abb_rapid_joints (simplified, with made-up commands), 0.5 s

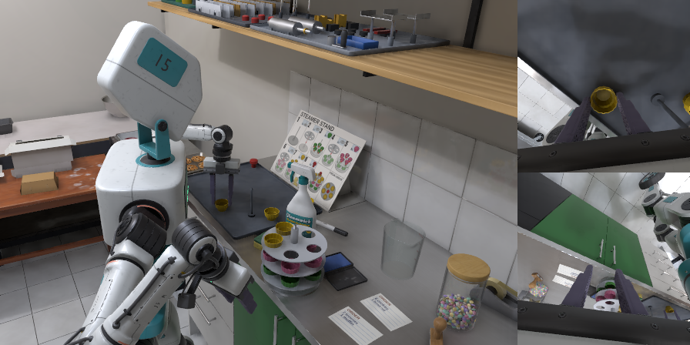R joints 135 114 -88 131 120 -105 -17, 263 -369 212, 34 37 -86, -73 68 0, 44. L joints 116 105 -113 135 94 -93 -71, 257 373 39, -3 -14 -99, 98 -22 0, 51. Torso joints 385. Base. Camera 197 -1117 878, 12 89 -43, 99 -12 2
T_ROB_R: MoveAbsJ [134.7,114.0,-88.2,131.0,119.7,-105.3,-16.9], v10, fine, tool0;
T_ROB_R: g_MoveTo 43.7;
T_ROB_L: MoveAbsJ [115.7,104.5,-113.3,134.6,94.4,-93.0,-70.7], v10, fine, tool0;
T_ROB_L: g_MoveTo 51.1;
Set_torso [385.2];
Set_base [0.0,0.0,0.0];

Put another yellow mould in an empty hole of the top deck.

T_ROB_R: MoveAbsJ [134.7,113.9,-88.2,130.9,119.7,-105.3,-16.9], v10, fine, tool0;
T_ROB_L: MoveAbsJ [118.6,99.9,-105.7,135.1,103.0,-98.9,-64.7], v80, fine, tool0;
T_ROB_L: g_MoveTo 45.3;
